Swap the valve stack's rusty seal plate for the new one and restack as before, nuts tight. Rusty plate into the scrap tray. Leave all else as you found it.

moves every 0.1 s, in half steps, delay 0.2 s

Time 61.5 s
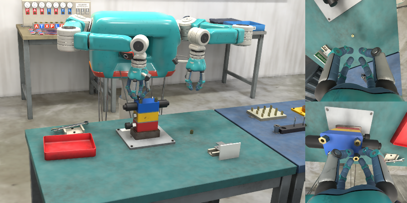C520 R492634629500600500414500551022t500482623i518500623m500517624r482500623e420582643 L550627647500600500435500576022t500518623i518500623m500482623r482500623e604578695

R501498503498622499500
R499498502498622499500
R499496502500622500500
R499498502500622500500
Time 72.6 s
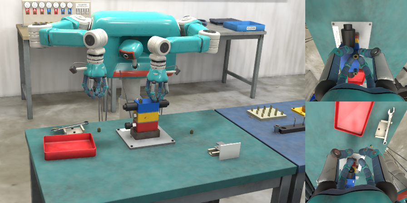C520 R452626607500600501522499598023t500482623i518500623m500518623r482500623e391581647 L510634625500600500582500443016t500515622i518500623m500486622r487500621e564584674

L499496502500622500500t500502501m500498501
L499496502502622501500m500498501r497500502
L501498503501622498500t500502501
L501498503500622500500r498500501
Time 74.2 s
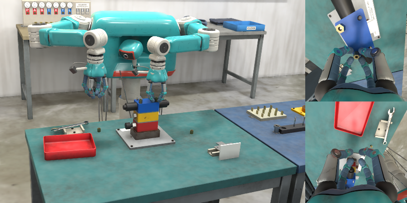C520 R452626607500600501522499598023t500482623i518500623m500518623r482500623e391581647 L510634625500600500450500587021t500517623i518500623m500483623r483500623e564582674

L499496502500622500500t500495500i495500500m500504500r504500500
L499496502503622499500i494500500r505500500
L499496502503614499500t500494500m500505500r505500500
L499498502500572500500t500494500i494500499m500505500r506500500
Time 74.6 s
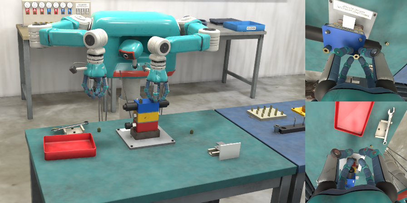C520 R452626607500600501522499598023t500482623i518500623m500518623r482500623e391581647 L510634625500600500537500593016t500514623i515500624m500485623r485500623e564581674

L499498502500528500500t500499500i499500499m500505500r505500500
Lm500505500r501500500
L500498500500500500500t500492496i489500495m500509496r510500495
L499498502500492500500t500480488i473500483m500523484r525500483
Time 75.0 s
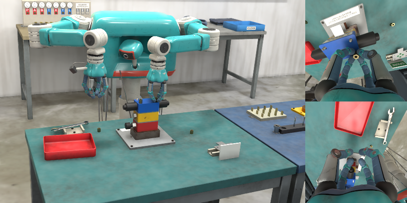C520 R452626607500600501522499598023t500482623i518500623m500518623r482500623e391581647 L510634625500600500565500576011t500513624i514500624m500488624r488500624e564581674

L501496503498450499500t500477486i470500480m500526480r528500480
L501496503498404499500t500481489i475500484m500522485r524500484e502508501
L501496503497382501500t500484491i478500487m500518488r521500487
L499496502497378501500t500485491i480500488m500516489r519500488
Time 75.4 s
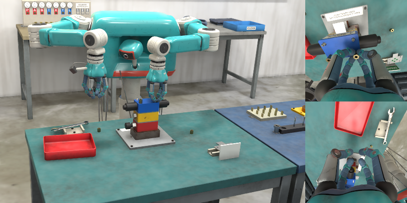C520 R452626607500600501522499598023t500482623i518500623m500518623r482500623e391581647 L510634625501600500534500594007t500511624i512500623m500491623r490500623e564582674

L499496502499378502500t500486492i482501490m500515491r517501490
L499496502500378500500
L499496502498378499500t500487493i484501491m500513492r516501491
L499496502498378499500i484501491r515501491
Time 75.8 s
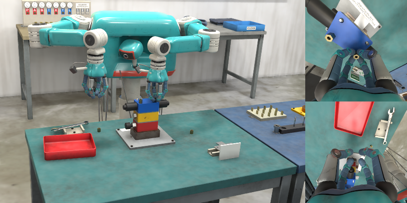C520 R452626607500600501522499598023t500482623i518500623m500518623r482500623e391581647 L510634626500600500448500585007t500511624i512500623m500490623r489500623e564583674

L499496502497378501500i483501491r516501491
L500496500497378501500t500485492i482501490m500516490r518501489
L498496499498378499500t500488493i485501492m500513492r515501491
L498496499498378499500t500486493i483501491m500514491r517501490
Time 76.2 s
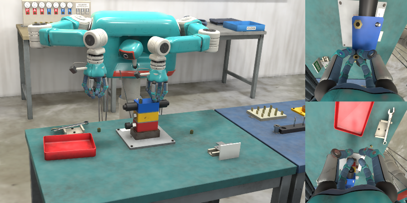C520 R452626607500600501522499598023t500482623i518500623m500518623r482500623e391581647 L510634626500600500401500513008t500511624i512500623m500490623r489500623e564582674

L500496500498378499500t500485492i482501490m500516490r519501489
L500496500497378501500t500485491i480501488m500519488r521501487
L500496500497378501500i480501488r521501487e502510501
L500496500498378499500i480501488r520501487
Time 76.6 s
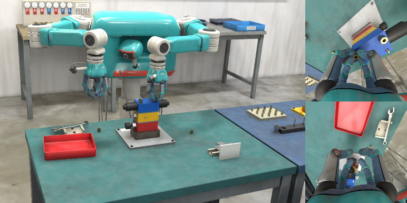C520 R452626607500600501522499598023t500482623i518500623m500518623r482500623e391581647 L510634626500600500428500431007t500510624i512500623m500489623r489500623e564582674

L500496500500378500500i480501488r520501487
L502496501498376499500t500487492i482501489m500517489r519501488
L502496501498376499500t500486492i480501488m500519488r520501488
L502496501498378499500i480501488r520501488
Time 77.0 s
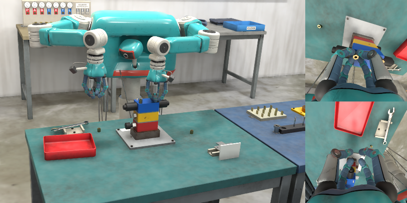C520 R452626607500600501522499598023t500482623i518500623m500518623r482500623e391581647 L510634626500600500509500400007t500510623i512500623m500489623r489500623e564584674

L502496501499378502500i480501488r520501488
L502496501499378502500i480501488r520501488
L499496502500378500500
L499496502498378499500
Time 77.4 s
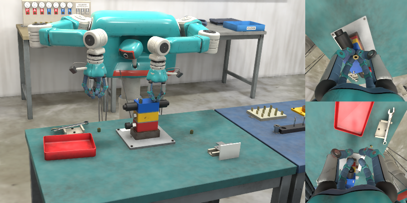C520 R452626607500600501522499598023t500482623i518500623m500518623r482500623e391581647 L510634625500600500584500445007t500510623i512500623m500489623r489500623e564584674

L499494502498378499500
L499494502499386502500t500491495i487501493m500513493r513501493
L499494502500428500500t500497499i495500498m500504498r505500498
L499494502500480500500t500501500i501500500m500499500r499500500
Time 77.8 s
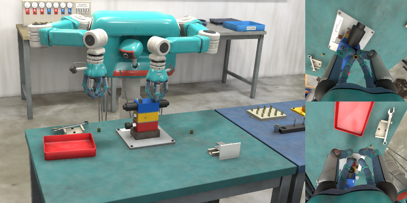C520 R452626607500600501522499598023t500482623i518500623m500518623r482500623e391581647 L510634626500600500596500529008t500510624i512500623m500489623r489500623e564584674

L499494502500544500500t500502500i502500500m500498500r498500500
L499496502500594500500t500503499i503500499m500497499r497500499
L499496502500618500500t500503499i504500499m500496499r496500499
L499498502500622500500t500505499m500494500r495500500
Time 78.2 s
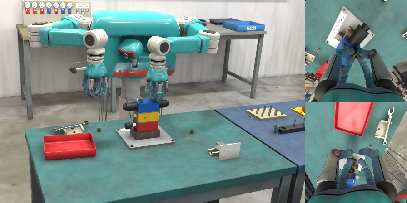C520 R452626607500600501522499598023t500482623i518500623m500518623r482500623e391581647 L510634625500600500600500507013t500514624i514500624m500487623r487500623e564584674

L501498503501622498500
L501498503501622498500t500502500m500497501
L499498502503622499500
L499498502502622501500
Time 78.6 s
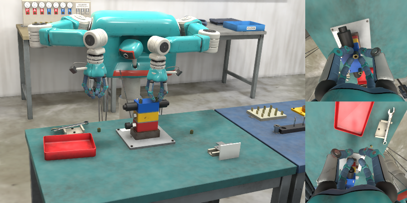C520 R452626607500600501522499598023t500482623i518500623m500518623r482500623e391581647 L510634625500600500567500426023t500518623i518500623m500482623r483500623e564583674

L499498502500622500500
L501498503500622500500m500501500
L501496503500622500500
L499496502500622500500
